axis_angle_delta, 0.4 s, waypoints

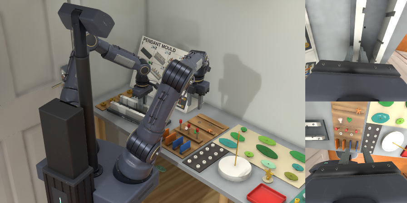R 402 -239 218, -1 0 -100, 0 -100 0, 40. L 501 107 42, -1 0 -100, -100 9 1, 18. Camera -1077 -991 1236, 71 47 -52, 55 -84 0

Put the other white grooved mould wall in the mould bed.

right position: 0.0 0.0 0.0
left position: 0.0 0.0 -0.2; gripper: 3.3
